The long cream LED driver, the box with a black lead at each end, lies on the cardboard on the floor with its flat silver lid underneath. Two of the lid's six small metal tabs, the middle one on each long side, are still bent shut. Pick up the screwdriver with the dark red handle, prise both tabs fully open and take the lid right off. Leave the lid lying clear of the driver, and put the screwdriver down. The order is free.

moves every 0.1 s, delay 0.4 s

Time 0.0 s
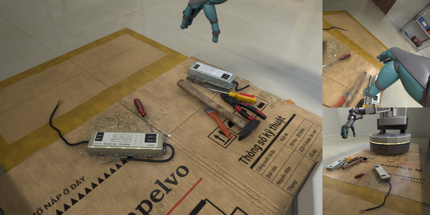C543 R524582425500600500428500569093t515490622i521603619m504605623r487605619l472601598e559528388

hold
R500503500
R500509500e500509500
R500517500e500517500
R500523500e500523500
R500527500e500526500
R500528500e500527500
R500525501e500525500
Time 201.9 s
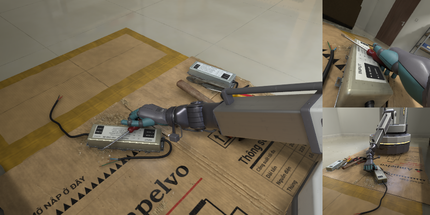C543 R476656396450586506424453545000t562597579i522552594m505552598r489549593l472546582e538613369

R499503501501493500500t501498502
R499503501500491500500t501498502
R500503501500489500500
R500503501500488500500
R500503501500488500500
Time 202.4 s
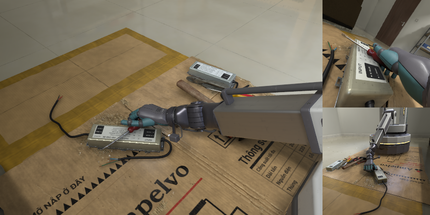C543 R476656396449586505423452542000t564596580i522552594m505552598r489549593l472546582e538613371

R499503501500488500500
R499503501500488500500
R499503501500489500500
R500503501500492500500
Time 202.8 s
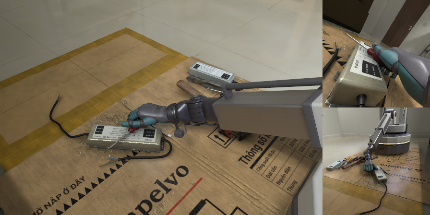C543 R476656395449586497418452530000t564596580i522552594m505552598r489549593l472546582e539613377

R501503501500495500500
hold
R500503501
hold
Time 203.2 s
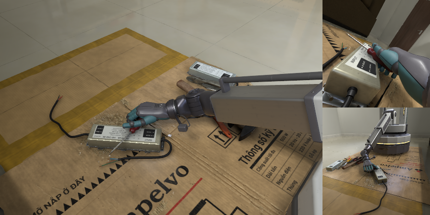C543 R475656395450586489414452518000t565595580i522552594m505552598r489549593l472546582e538613384

hold
hold
hold
Rt499500502
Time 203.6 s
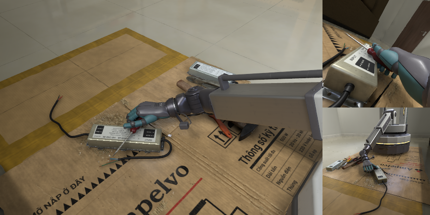C543 R475656395451586488413452516000t565595580i522552594m505552598r489549593l472546582e538613385

hold
hold
Rt498500501
Rt496501500
hold
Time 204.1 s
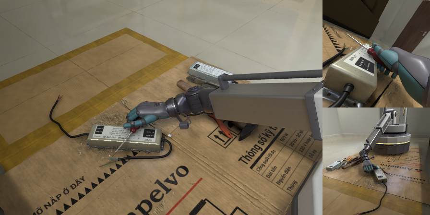C543 R475656395451586488413452516000t565595580i522552594m505552598r489549593l472546582e538614385

Rt500499501
Rt503498501
Rt503497502
Rt503497502
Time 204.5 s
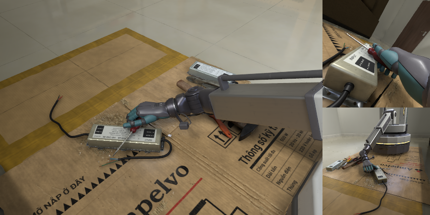C543 R475656395451586488413452516000t561597580i522552594m505552598r489549593l472546582e538614385

hold
hold
hold
Rt499499501i500498500m500498500r500498500l500499500
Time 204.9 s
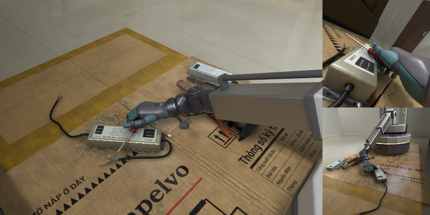C543 R475656395450586488413452516000t565596580i522552594m505552598r489549593l472546582e538614385

Ri500497500m500497500r500497500l501498500
Ri500496496m500496495r500496496l501497498
Ri499496496m500496495r500496495l501497498
Ri500496496m500496495r500496495l501497497
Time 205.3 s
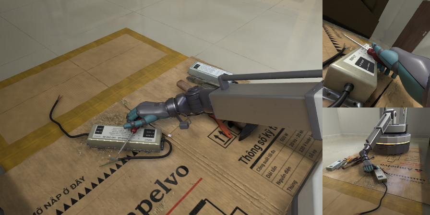C543 R475656395451586488413452516000t566595580i522551594m505552598r489548593l472546582e538614385

Ri499497496m500496496r501497496l501497498
Ri500497496m500496497r501497497l501497498
Ri499497495m500497497r501497497l501498498
Ri499497495m500497497r501497497l501498498
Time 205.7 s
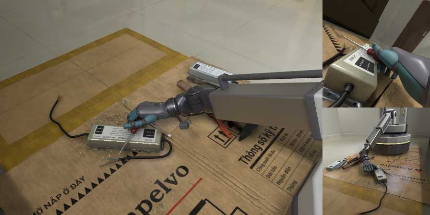C543 R475656395451586488413452516000t566595579i521546590m505547593r489543589l473542580e538614385

Ri499497496m500497497r501497497l501498498
Ri500497497m500497497r500497497l501498498
Rm500497498r500497497l501498498
Ri500499499m500497497r500497497l501498498
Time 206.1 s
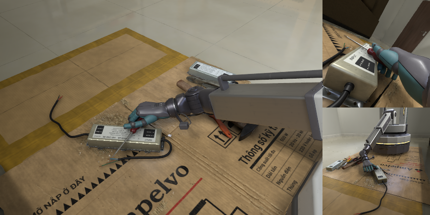C543 R475656395451586488413452516000t565594580i520543585m505543589r490540585l474539578e538614385

Rm500493493r501494493l502495495
Rm500493493r501494493l502495495
Rt500499502i500499499m500494492r501494493l502495494
Rm501495493r501495492l502495494
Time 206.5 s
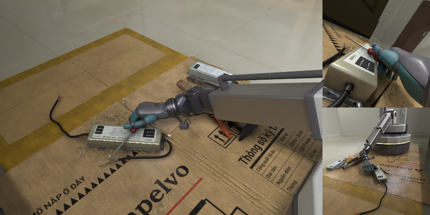C543 R475656395451586488413452516000t565594580i520540583m505539586r490536581l476537575e538614385

Ri500500499r501496494l501496494
hold
hold
Ri499494495
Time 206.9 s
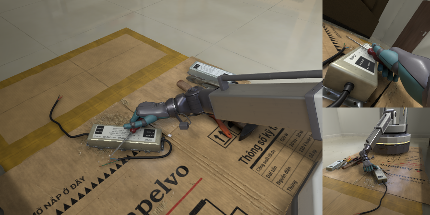C543 R475656395451586488413452516000t566594580i520540582m505531577r491529573l478531568e538614385

hold
hold
Ri500498499
Ri500499500
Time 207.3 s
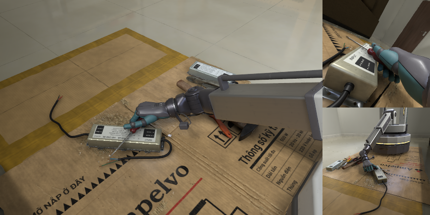C543 R475656395451586488413452516000t566594580i520539582m506529574r492526569l479528564e538614385

hold
hold
hold
hold
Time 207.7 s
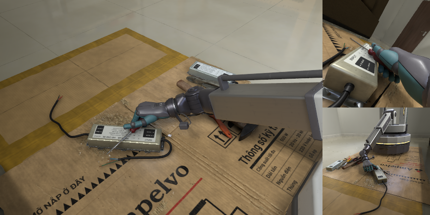C543 R475656395451586488413452516000t567594580i519535579m506529574r492526569l479528564e538614385

R500498500
R500492500
R500488501
R500487501
R500488500
R500489500
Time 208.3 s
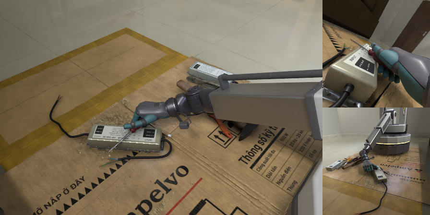C543 R475655395451586488413453515000t566593581i519534579m506529574r492526569l479528564e538612384

R500493500
hold
hold
hold
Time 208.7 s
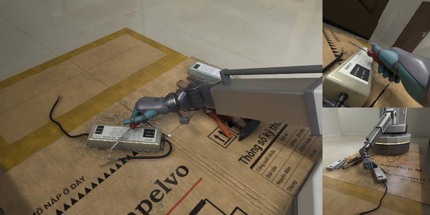C543 R475650395451586488413452515000t566593581i519534579m506529574r492526569l479528564e538608384

R500507500
R500513500
R500516500
R500514500
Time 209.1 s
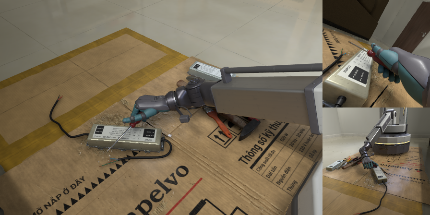C543 R475649395451586488413452515000t566593581i519534579m506529574r492526569l479528564e538607384

R500508500
R500503500
hold
hold
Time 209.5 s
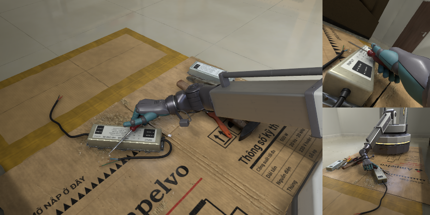C543 R475655395451586488413452515000t566593581i519534579m506529574r492526569l479528564e538612385

Rt499502499i502507503m499508508r498507508l496505505
Rt498502499i502514511m499519521r497517521l494515515
Rt497503499i502525519m499526527r497526528l493521520
Rt496503499i501536521m500529524r498528524l495521520
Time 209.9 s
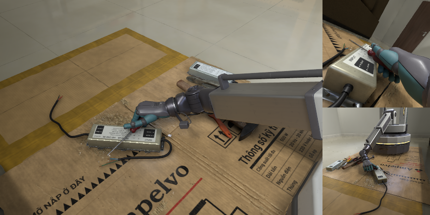C543 R475655395450586488413452515000t567593581i519534580m506529574r492526569l479528564e538613385

Rt497502499i501538515m500528519r498528519l495523516
Rt499500500i501521509r499518511l498514509
Rt501499500i501505504m500516507r499515507l499510505
Ri500496502l499506502
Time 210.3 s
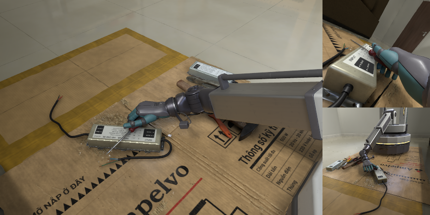C543 R475655395451586488413452515000t565596580i522559599m505554601r489550596l471547584e538613385

hold
Rr500502501
hold
hold
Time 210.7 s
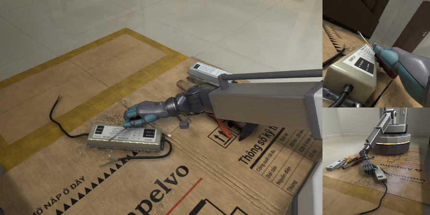C543 R475655395451586488413452515000t564596579i523578608m505577613r487572608l469563594e538613385

hold
hold
R500502500
R500504500
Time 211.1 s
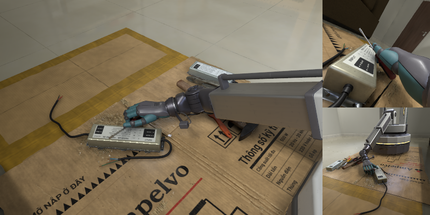C543 R475655395451586488413452515000t564596579i522577608m505579613r487574609l468566595e538613385

R500505500
R500505500
hold
hold
hold
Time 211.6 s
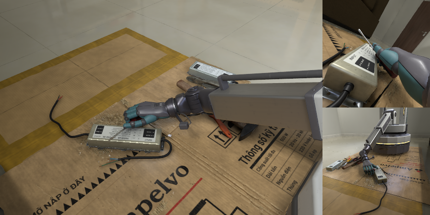C543 R475657395451586488413452515000t564596579i522577608m505579613r487574609l468566595e538614385

R500501500t500500501
R500502500
R499503500
R499503500
hold
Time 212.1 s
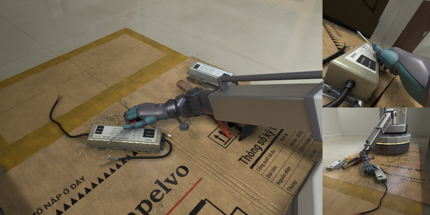C543 R475657395451586488413452515000t565596579i522577608m505579613r487574609l468566595e538615385

hold
Rm499492503r500493503l498495502
Rr499493503l498494502
Rm499492502r500488498l501488495
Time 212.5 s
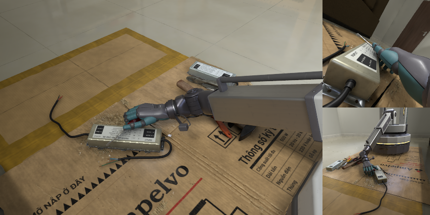C543 R475658395450586488413452515000t565596579i522577608m505579613r487574609l468566595e538616385

Rm500487497r500484494l503488495
Rm500486496r500486494l503489494
Rr500492497l503491495
Rm500493498r500498499l503491494
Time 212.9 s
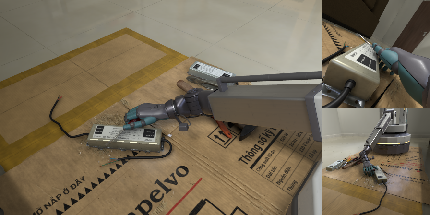C543 R475658395450586488414452515000t565596580i522577608m504573617r487569612l467559596e538615385

Rm501493497r500498499l503492495
Rr500497499l503493495
Rr502490494l503493495
Rm500495498r502490493l503493495
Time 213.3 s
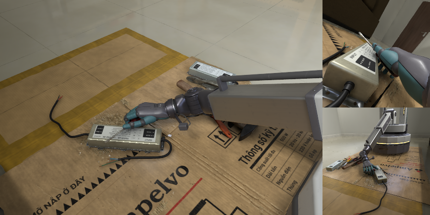C543 R475657395450586488414452515000t564596580i522577608m504566615r487557606l472546588e538615385

Rm500497499l502494495
Rm500495498r501495496l502494494
Rl502494494
Rl503495494
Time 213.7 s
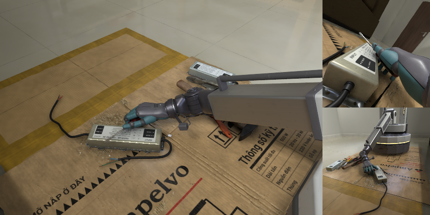C543 R475657395450586488414452515000t564596580i522577608m505564614r488550602l475536582e538616385

Rr500499499l502496496
hold
Rl500499499
hold
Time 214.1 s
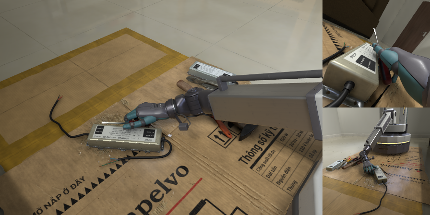C543 R475657395450586488414452515000t564596580i522577608m505564613r489545598l478529574e538616385

hold
hold
R500502500i500490496m500504496r500516506l494513512
R499500500i500499500m500512499r500524510l490536522
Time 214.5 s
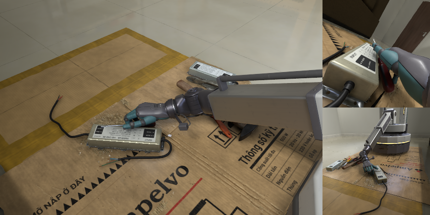C543 R475657395450586488414452515000t564596580i522577608m505564613r489545598l479527572e538616385

R499499500i501505501m500521501r499528510l490538520
Ri501509503m500517503r498516506l495528511
R498494502i500505501m500508502r498511503
R496493504l500505501
R495490504
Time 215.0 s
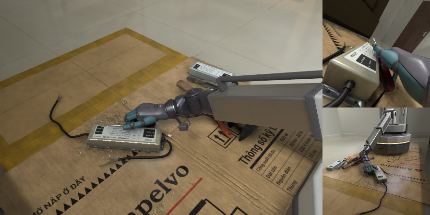C543 R475658395451586488413452515000t564596580i522572607m505571611r489562605l471548590e537615385

R495487504
R496482505
R497477505
R498473505
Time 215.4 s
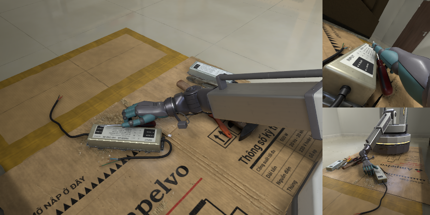C543 R474655396451586488413453515000t564596580i523579608m505583614r487577610l468568595e536612386

R498473504
R498478503
R498483502
R499491501
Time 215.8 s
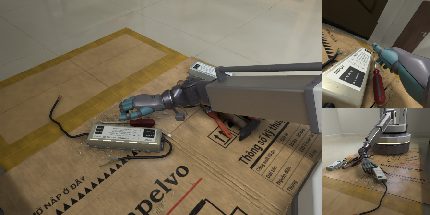C543 R472647398451586488413453515000t564596580i523579608m505583614r487577610l468569595e535604387

hold
hold
hold
Rt502498501i500501502m500500501
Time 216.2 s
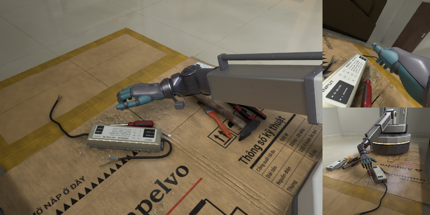C543 R471638399451586488413453515000t564596580i523579608m505583614r487577610l468569595e535598388

Rt511479513i500507507m500503503r500496499l500499500
Rt506449531i501515511m501510506r501481494l501493498
Rt480422541i501520509m501516507r502466484l506479493
Rt447415529i501516504m501516505r503463475l511470485
Rt447442514m501512503r503475478l509472480
Rt466469500i500504499m501507501l509485486
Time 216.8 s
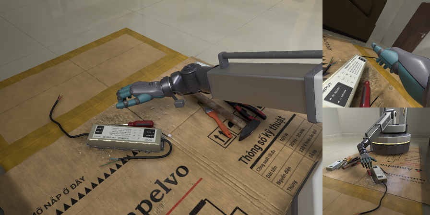C543 R471638400451586488413452515000t571586587i523584613m505584616r487575609l468568595e535598388

Rt485487497r501496493l506496493
Rr501496494l503498494
R500500500500501499500t496500498i500497501m500495500
R501500500499503498500t498506499i500493502m500492500
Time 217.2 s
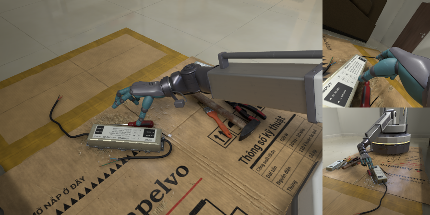C543 R471638400451586488413452515090t525498625i524602619m506603623r490536585l478536579e535598388

R501500501498506497500t499509500i500490503m500489500
R502500501497508496500t500511500i500491502m500489500
R503501501496512494500t500511500i500492502m500489500
R504501501494517491500t500511500i500492501m500489500
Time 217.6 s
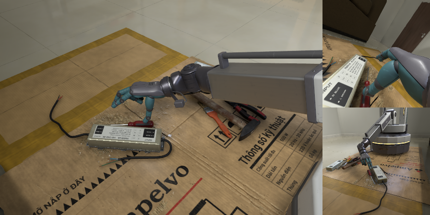C543 R471638399451587488413453516093t516492622i524602620m506602623r492531578l481532571e535597387

R504501501493521489500t500510500i500490501m500489500
R505501502492524487500t500508500i500489500m500489500
R505500502491526486500t500506500i500489500m500489500
R504499502491527486500t500505500i500489500m500495500
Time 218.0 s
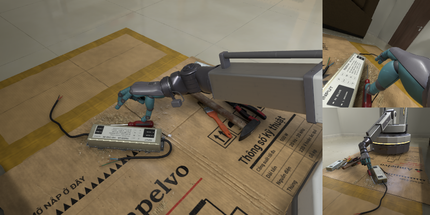C543 R473639400456589490413461531070t515505622i524591622m506589623r492531578l481532571e534594382

R504500502491527486500t500506500i500495500m500495500
R505501503491527486500t500507500i500495500
R505501504491527485500t500500499
R506501505491528485500t501514496i499489498m500490497r500500497l501500498
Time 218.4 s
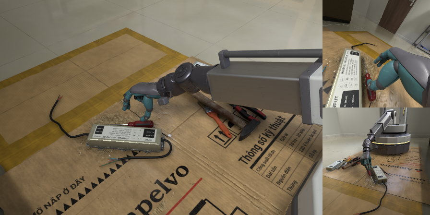C543 R475639401470595491424482563047t515514622i524578623m506575623r492531578l481532571e529587374

R506501505491527485500t500498500i500499500m500499500r499500500l501500500
R506502504492525486500t500501500m500502500r500500501
R505502503493521488500t500501501i500502501m500502501r500500501
R504501503494517490500t500501501i500502501m500502501
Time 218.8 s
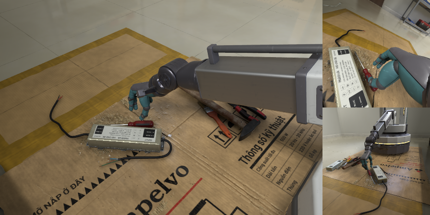C543 R478640402485598486453505588037t515520622i523571623m506572623r492531578l481532571e518581371

R503501501495512493500i500501500
R501501501497507495500m500502500
R501501501498504497500
R501501501498504498500
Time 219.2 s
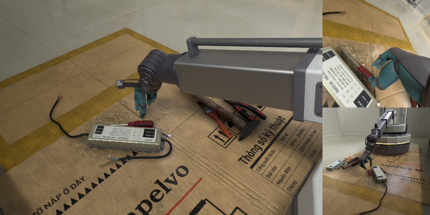C543 R480640403496598479486520597031t516524621i523570623m506570622r492531578l482532570e508578373

R501500500
R500500500499501499500
hold
hold
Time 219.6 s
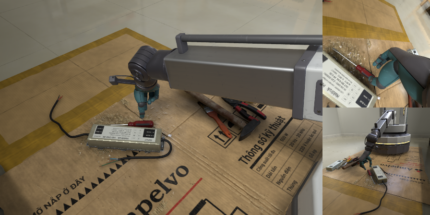C543 R481640403499597475498525597033t515523622i523571623m506572623r492531578l482532570e505577375

hold
R500508500497500500500
R501516500494500500500
R501520500493500500500
